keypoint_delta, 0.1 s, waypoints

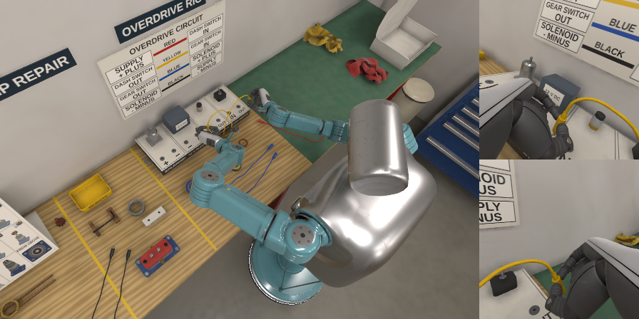R 120 1024 868, -64 69 35, 25 -24 94, 2, tips 17 34 106, 18 57 108, 6 45 63. L -58 1038 717, -5 45 89, 100 1 5, 2, tips 18 -34 107, 19 -57 108, 6 -45 63. Base. Camera 1141, 7 88 48, 100 -8 0

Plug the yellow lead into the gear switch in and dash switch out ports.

R500500500501498504499501495t500505498i501494497m500499501 L498503518498500500507500501t500494498i501507496m500500501 B500500500
